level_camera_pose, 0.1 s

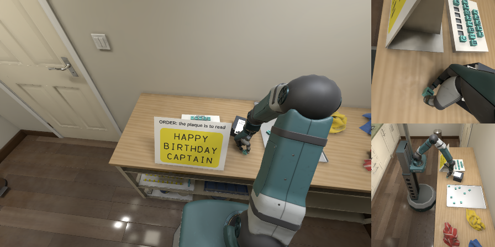R 325 720 403, 39 79 -47, -52 61 59, 7, tips 15 30 124, 16 60 126, 6 44 63. Base. Camera 747, 0 77 64, 100 0 0
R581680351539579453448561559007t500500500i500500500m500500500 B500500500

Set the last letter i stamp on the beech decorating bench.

R581681351539579453448561560000t500503499i500497499m500501500
